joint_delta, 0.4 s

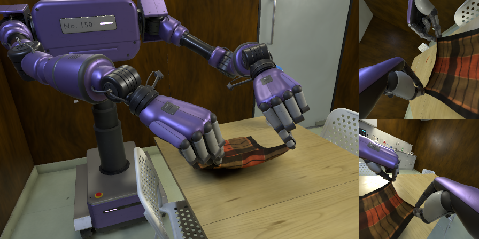R joints 85 -11 -80 31 86 -33 9, 1027 272 858, 4 41 -91, 84 49 26, 0, tips 27 68 216, 29 94 218, 12 79 110, -18 75 98, -39 73 89. L joints 52 44 -32 86 42 -50 -18, 1025 540 860, 47 28 -84, -79 56 -26, 0, tips 24 -71 218, 29 -94 221, 11 -78 110, -17 -75 98, -39 -73 89. Torso joints 366. Camera 1632 -2 1272, -88 26 -40, 31 95 -6

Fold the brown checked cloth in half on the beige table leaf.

Rt500507498i501492497m500500500r500501500l501500500 Lt503483495i503518494m500500500r499500500l501500500
